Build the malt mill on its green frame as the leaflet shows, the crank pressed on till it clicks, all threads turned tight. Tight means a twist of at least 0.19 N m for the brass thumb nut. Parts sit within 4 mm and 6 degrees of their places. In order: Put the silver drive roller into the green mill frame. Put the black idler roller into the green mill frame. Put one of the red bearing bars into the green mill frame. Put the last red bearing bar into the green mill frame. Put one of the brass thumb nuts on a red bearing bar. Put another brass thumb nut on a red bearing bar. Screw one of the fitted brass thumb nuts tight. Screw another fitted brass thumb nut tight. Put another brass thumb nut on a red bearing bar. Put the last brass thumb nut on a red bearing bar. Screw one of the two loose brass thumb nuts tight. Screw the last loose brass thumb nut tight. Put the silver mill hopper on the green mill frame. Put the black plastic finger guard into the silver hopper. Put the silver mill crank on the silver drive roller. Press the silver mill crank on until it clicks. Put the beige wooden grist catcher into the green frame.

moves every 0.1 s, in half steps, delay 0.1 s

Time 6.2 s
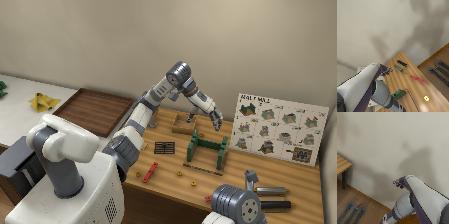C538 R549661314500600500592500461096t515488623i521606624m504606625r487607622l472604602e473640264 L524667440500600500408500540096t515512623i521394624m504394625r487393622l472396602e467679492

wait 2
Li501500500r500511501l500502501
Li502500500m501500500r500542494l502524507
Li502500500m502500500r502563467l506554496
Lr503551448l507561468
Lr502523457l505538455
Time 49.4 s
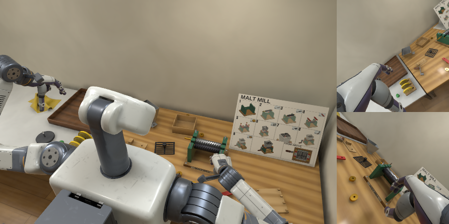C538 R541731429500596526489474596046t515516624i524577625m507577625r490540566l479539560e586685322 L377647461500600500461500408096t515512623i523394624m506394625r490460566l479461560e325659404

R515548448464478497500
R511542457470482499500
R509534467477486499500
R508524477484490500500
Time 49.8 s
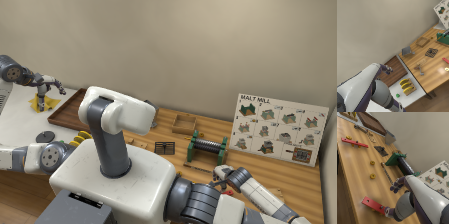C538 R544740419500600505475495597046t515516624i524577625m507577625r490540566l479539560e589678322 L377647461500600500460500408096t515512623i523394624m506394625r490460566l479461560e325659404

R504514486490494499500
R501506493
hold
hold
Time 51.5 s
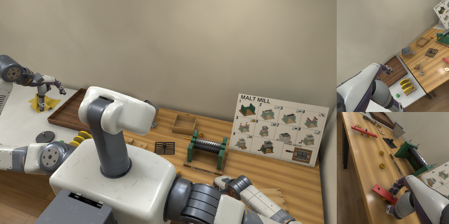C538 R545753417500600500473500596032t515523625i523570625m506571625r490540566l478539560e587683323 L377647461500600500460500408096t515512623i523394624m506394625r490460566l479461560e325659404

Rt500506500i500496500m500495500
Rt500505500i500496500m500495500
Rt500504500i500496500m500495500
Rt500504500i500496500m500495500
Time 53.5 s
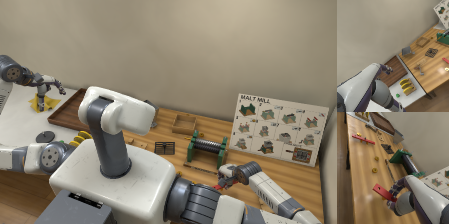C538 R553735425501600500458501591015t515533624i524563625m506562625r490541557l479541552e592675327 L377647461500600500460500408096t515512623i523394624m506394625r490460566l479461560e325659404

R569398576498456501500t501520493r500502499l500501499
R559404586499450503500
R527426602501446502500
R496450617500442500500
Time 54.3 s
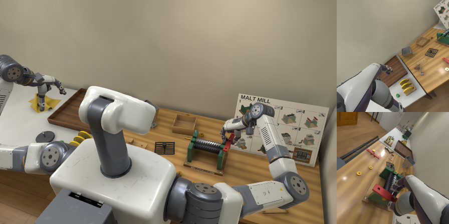C538 R557713465500600500409500542015t515533624i524563625m506562625r490542556l478542551e582681378 L377647462500600500461500408096t515512623i523394624m506394625r490460566l479461560e325659404

R486530533500484500500
R495530512
R500520500
hold
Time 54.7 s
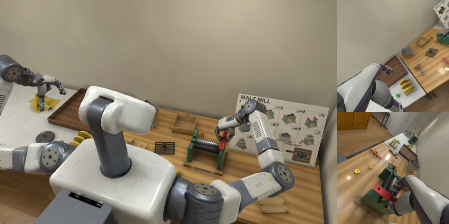C538 R555719469500600500407500536015t515533624i524563625m506562625r490542556l478542551e578682384 L377647462500600500460500408096t515512623i523394624m506394625r490460566l479461560e325659404

R500500500
hold
hold
hold
R502500499502500499500
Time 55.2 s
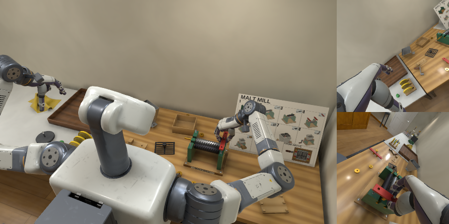C538 R555719469500600500407500536015t515533624i524563625m506562625r490542556l478542551e578682384 L377647462500600500460500408096t515512623i523394624m506394625r490460566l479461560e325659404

R502504499503500501500
R502506499504500503500
R502508499504500503500
R502508499505500502500
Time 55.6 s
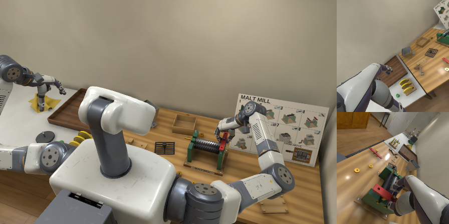C538 R555720469499600502407498536015t515533624i524563625m506562625r490542556l478542551e579683383 L377647461500600500460500408096t515512623i523394624m506394625r490460566l479461560e325659404

R501510497503500501500
R499510498
R500510500
R498510501
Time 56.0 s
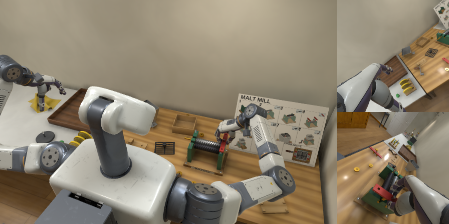C538 R556722469498600503407497536015t515533624i524563625m506562625r490542556l478542551e578684382 L377647461500600500460500408096t515512623i523394624m506394625r490460566l479461560e325659404

R500510500
R500512500
R500512500
R500512500
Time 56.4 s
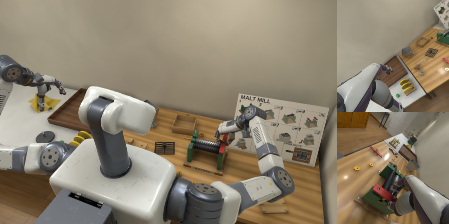C538 R556724469499600503407497536015t515533624i524563625m506562625r490542556l478542551e578685382 L377647461500600500460500408096t515512623i523394624m506394625r490460566l479461560e325659404

R500510500
R500510500
R500512500
R500512500
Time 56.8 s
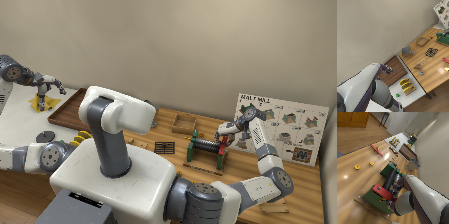C538 R556727469498600503407497536015t515533624i524563625m506562625r490542556l478542551e578686382 L377647461500600500460500408096t515512623i523394624m506394625r490460566l479461560e325659404

R500510500
R500508500
hold
R500500500
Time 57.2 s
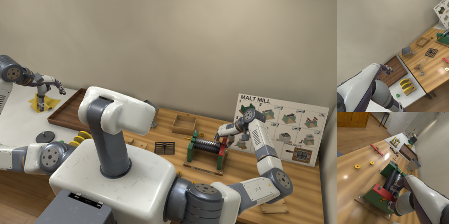C538 R556728469498600504407497536014t515533624i524562625m506562625r490542556l478542551e577686382 L377647461500600500460500408096t515512623i523394624m506394625r490460566l479461560e325659404

hold
hold
hold
hold
hold
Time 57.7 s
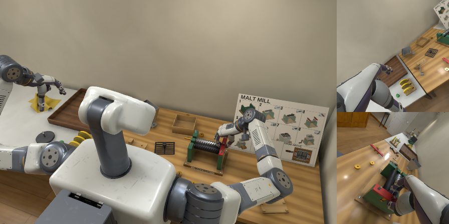C538 R556728469499600503407497536015t515533624i524562625m506562625r490542556l478542551e577686382 L377647461500600500461500408096t515512623i523394624m506394625r490460566l479461560e325659404

hold
L501502502
Rt502519494i498490497 L499506503
L500510504497502499500
L499514507497504499500e502510503
L500518509497504499500
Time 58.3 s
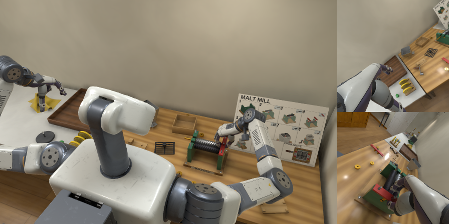C538 R556728469499600503407497536015t515533624i523562625m506562625r490542556l478542551e577686382 L377649462500600498459499409096t515512623i523394624m506394625r490460566l479461560e325660403

L500522509497506499500
L501526511497506499500e502518499
L502530512496508497500e504524503
L506534515496508497500e505520502
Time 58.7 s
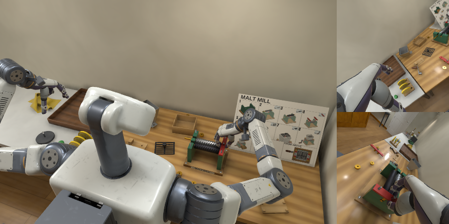C538 R556728469499600503407497536015t515533624i523562625m506562625r490542556l478542551e577687382 L377654464501600496455497411096t515512623i523394624m506394625r490460566l479461560e326664404

L507540517495510498500e504520500
L509546516494512497500e505526502
L511550517495512496500e506532503
L517552518495514496500e507532505
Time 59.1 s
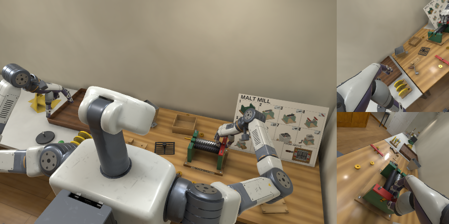C538 R555728469499600503407497536015t515533624i523562625m506562625r490542556l478542551e577687382 L379663467503600492448495415096t515512623i523394624m506394625r490460566l479461560e327669404

L521554518495516496500e511532508
L526556518495518496500e512534509
L532560517494518494500e515538510
L536564516494520494500e517538514
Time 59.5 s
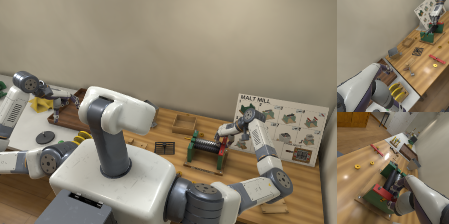C538 R556728469499600503407497536015t515533624i523562625m506562625r490542556l478542551e577686382 L384675471505599488438493422096t515512623i523394624m506394625r490460566l479461560e329676406

L543564515496522493500e518538515
L551564513497524495500e519540517
L557564512499526494500e523538521
L564562508499528494500e524538523
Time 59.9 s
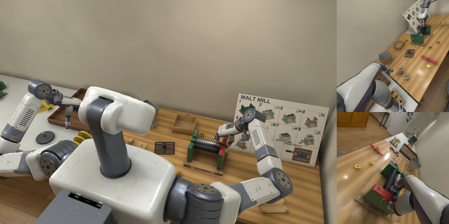C538 R556728469499600503407498536015t515533624i523562625m506562625r490542556l478542551e577686382 L394688474507599484425494434096t515512623i523394624m506394625r490460566l479461560e333683410

L569562505499528494500e529540527
L574560502501530493500e529536527
L580558499501532493500e530532529
L582556496502532492500e533530530
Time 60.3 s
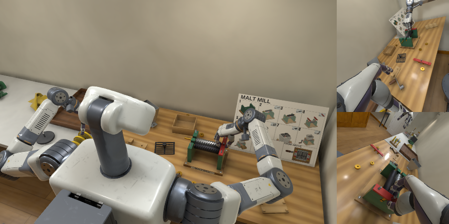C538 R556728469499600503407498536015t515533624i523562625m506562625r490542556l478542551e577686382 L409701474507598482412498452096t515512623i523394624m506394625r490460566l479461560e339690416

L585552492503532494500e535530533
L586550487504532495500e536526535
L587546484504534495500e536522537
L585542480506534494500e536518535
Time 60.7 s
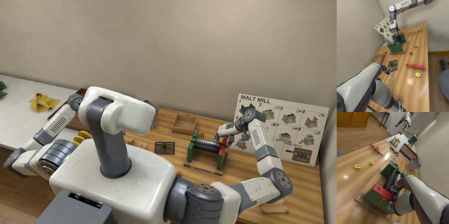C538 R556728469499600503407498536015t515533624i523562625m506562625r490542556l478542551e577686382 L427711472506598483403502474096t515512623i523394624m506394625r490460566l479461560e347695424

L580538476507534496500e536514535
L579536473508534498500e534510536
L574534473508532498500e534506536
L569532471508532498500e532504533
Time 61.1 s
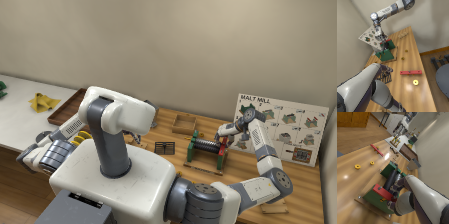C538 R556728469499600503407498536015t515533624i523562625m506562625r490542556l478542551e577686382 L443719467504599487400504499096t515512623i523394624m506394625r490460566l479461560e354697432

L563528470508530498500e531502531
L556526469508528498500e528500530
L550526470508526498500e527498528
L543524474507526501500e526496527
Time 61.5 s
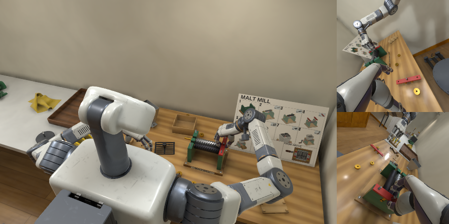C538 R556728469499600503407498536015t515533624i523562625m506562625r490542556l478542551e577686382 L455725461503600492402504520096t515512623i523394624m506394625r490460566l479461560e360698438

L538522474507524501500e525494525
L532520475507522501500e522494522
L527518478507518501500e518494520
L524516482504516500500e517494518
